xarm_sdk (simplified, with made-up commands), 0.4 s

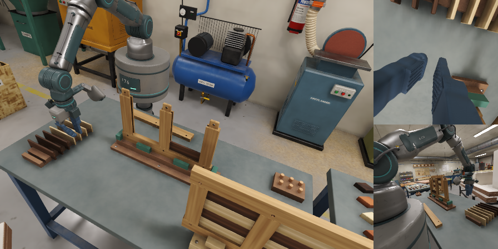R 659 85 902, -9 1 -100, -99 7 9, 14. Base. Camera 1137 716 1535, -74 -24 -63, -39 92 10
arm.set_servo_cartesian([659.4, 85.0, 901.8, 174.9, 0.5, -94.2])
arm.set_gripper_position(130)
base.move(0.0, 0.0, 0.0)

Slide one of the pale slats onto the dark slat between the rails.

arm.set_servo_cartesian([621.7, -5.8, 868.5, 177.5, 0.0, -93.3])
base.move(0.2, -0.3, 0.0)
